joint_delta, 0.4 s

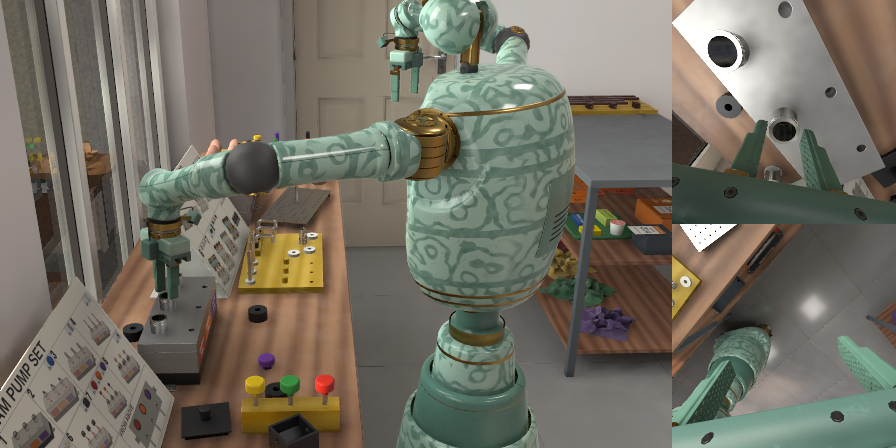R joints 146 73 -123 103 152 -128 73, 404 -429 365, 0 0 -100, 0 -100 0, 110. L joints 101 60 -118 80 -111 81 -108, 502 458 117, 1 7 -100, -97 25 0, 36. Torso joints 362. Base. Camera -491 1448 807, 48 -80 -37, -86 -51 0

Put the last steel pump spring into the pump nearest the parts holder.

L512506507501506520527500 B500500500
